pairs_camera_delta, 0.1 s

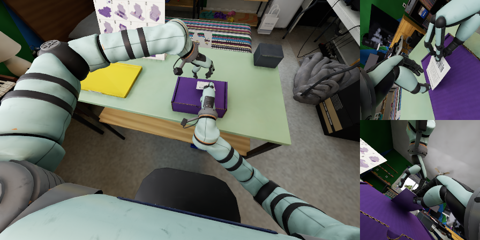R 105 -125 483, 12 -53 84, 14 -83 -54, 0, tips 12 34 104, 17 42 105, 3 43 103. L 92 -185 507, 6 28 96, -99 10 4, 33, tips 13 -17 105, 17 -62 106, 4 -62 106. Base. Head 10 52. Camera 501, -3 -47 -88

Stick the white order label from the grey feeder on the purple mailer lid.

R: position x=-1 y=+16 z=+11 rotation rx=-0.1 ry=+0.0 rz=-0.1 thumb thumb_x=+1 thumb_y=+10 thumb_z=-4 index index_x=+0 index_y=-6 index_z=-2 middle middle_x=+0 middle_y=-2 middle_z=-1 | L: position x=+34 y=+8 z=+16 rotation rx=+0.4 ry=+0.2 rz=-0.2 grip=+1 thumb thumb_x=+0 thumb_y=+0 thumb_z=+0 index index_x=+0 index_y=+0 index_z=+0 middle middle_x=+0 middle_y=+0 middle_z=+0 | base forward=+0 left=+0 turn_left=+0.0
